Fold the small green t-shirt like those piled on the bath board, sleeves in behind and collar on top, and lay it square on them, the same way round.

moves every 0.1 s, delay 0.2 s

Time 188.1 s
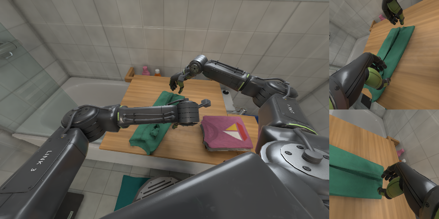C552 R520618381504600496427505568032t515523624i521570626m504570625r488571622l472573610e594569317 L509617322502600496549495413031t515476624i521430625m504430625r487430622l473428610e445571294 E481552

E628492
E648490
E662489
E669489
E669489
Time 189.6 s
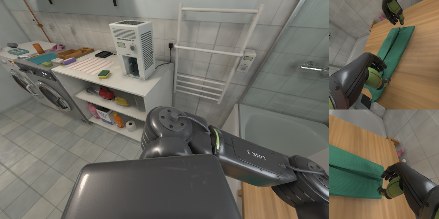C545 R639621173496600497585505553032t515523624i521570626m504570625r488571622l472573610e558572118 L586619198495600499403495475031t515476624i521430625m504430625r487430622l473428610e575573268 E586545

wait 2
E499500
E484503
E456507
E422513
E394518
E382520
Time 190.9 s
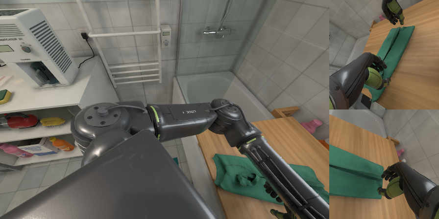C551 R647619265498600495539505592032t515523624i521570626m504570625r488571622l472573610e613570173 L588617255497600496435495424031t515476624i521430625m504430625r487430622l473428610e540571305 E550551

hold
hold
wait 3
R497498502 L498499502 B500499499
R496498505 L497499504500499500500 B500498497
R495499508500499500500 L496499506 B499497495
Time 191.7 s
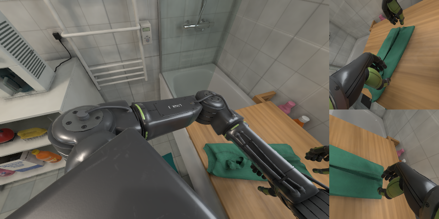C552 R643618279498600495530505595032t515523624i521570626m504570625r488571622l472573610e618569184 L586617263497600496443495418031t515476624i521430625m504430625r487430622l473428610e533571309 E545552

R494499511 L495499508500498500500 B499497492
R492499514500498500500 L493499510500498500500 B499495490
R491499516500497500500 L492499511500498500500 B499494489
R490499518500497500500 L491499514500497500500 B499493487
R488499521500497500500 L490499515500497500500 B499492485
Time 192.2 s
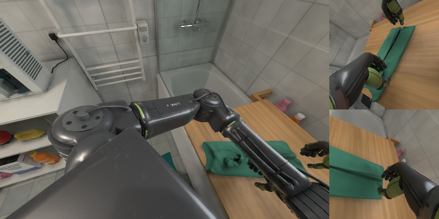C552 R641618284498600495528505596032t515523624i521570626m504570625r488571622l472573610e618570188 L584617267497600496445495417031t515476624i521430625m504430625r487430622l473428610e531571312 E545552

R486498524500497499500 L488499517500497500500e491498515 B498491483
R485498526500497499500 L487499519500496500500 B498491482
R484498527500496500500 L486498520500496500500 B498490481
R482499529500496500500e498500527 L485499521500496500500 B498489479
R482499530500496500500e497499528 L485500521500496500500 B498489478
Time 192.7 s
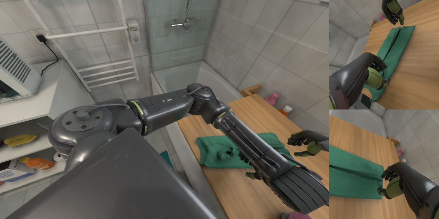C552 R635618295499600495523505597032t515523624i521570626m504570625r488571622l472573610e618572199 L579617275497600496450495414031t515476624i521430625m504430625r487430622l473428610e526571319 E545552

R481499531501496500500e496500529 L484499522500495500500 B498488478
R478499532501495500500 L482499523500495500500 B498488477
R477498532500495500500 L482499523500495500500 B497487476
R477498531500495499500 L481499522500495500500 B497487476
R476499531500495499500 L480499522500495500500e480499517 B497487476
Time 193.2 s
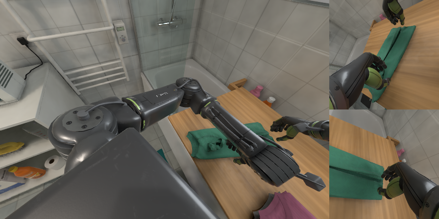C552 R625618311499600495515505599032t515523624i521570626m504570625r488571622l472573610e616572214 L571617287498600495457495410031t515476624i521430625m504430625r487430622l473428610e518572328 E545552

R476499531501495500500 L480499522500495500500e479498517 B498488475
R475499531501495500500 L480499522500496500500e479497516 B498488475
R475499529500496500500 L480499521500496501500 B498488477
R476498528500496500500 L481499520500495501500 B498488478
R476498526500496500500 L481499519500495500500 B498488478
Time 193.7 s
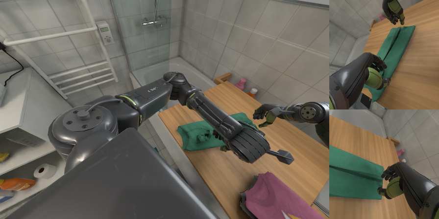C552 R613618328500600495505505600032t515523624i521570626m504570625r488571622l472573610e611572230 L561617298499600495465495406031t515476624i521430625m504430625r487430622l473428610e507572337 E545552

R476499525500496500500 L481499518500496500500 B497488478
R477499523501496499500 L482499516501496500500 B497489479
R479498521501496499500 L483499514501496500500 B498490481
R480498520500496500500 L484499513500497500500 B499491482
R481499519500497500500 L485499513500497500500 B499492484
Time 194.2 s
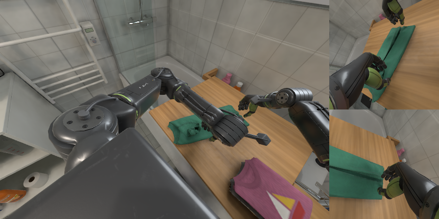C552 R599618343500600495497505600032t515523624i521570626m504570625r488571622l472573610e600571245 L551617309499600495474495404031t515476624i521430625m504430625r487430622l473428610e495572344 E545552

R483500515500497500500 L487499511500497500500e484495507 B499492486
R485499512 L488499509500497500500 B499493488
R488498510501498500500 L490499507500498500500 B499494489
R490498508 L492499505500498500500 B499496491
R492498506500499500500 L494499504 B499497493
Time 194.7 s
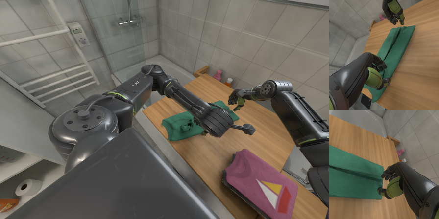C552 R591618351500600494492506600032t515523624i521570626m504570625r488571622l472573610e593570254 L544617315499600495478495402031t515476624i521430625m504430625r487430622l473428610e487571347 E545552

R494499504500499500500 L496499503 B499498495
R497499502 L497499501
hold
L500499499
hold
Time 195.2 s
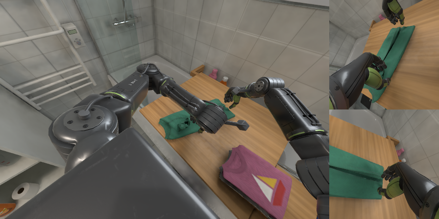C552 R587618355500600494490506599032t515523624i521570626m504570625r488571622l472573610e589569258 L541617317499600495480495402031t515476624i521430625m504430625r487430622l473428610e483571348 E545552

hold
hold
R501499497500501501500 L500499504500502500500
R502499496501503501500 L501499511500504499500e487489506
R504499495501505502500e507499495 L502499519500507498500e478486508
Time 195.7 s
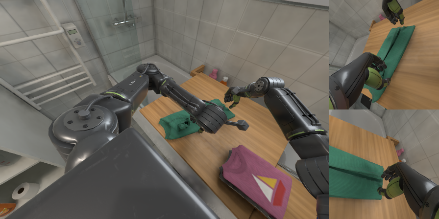C552 R587618355500600494490506599032t515523624i521570626m504570625r488571622l472573610e589569258 L541617318499600495480495402031t515476624i521430625m504430625r487430622l473428610e483571348 E545552

R505499494501506502500 L502499524499509498500e471488507
R506498494502507503500 L503499529499510497500
R506500493502508504500i500501500 L505498533500512496500t500501500i500499500r500499500l500499500
R508500492502509504500 L506498534500513496500
R507500493502509503500t500499500m500501500r500501500 L508499533500513497500m500499500
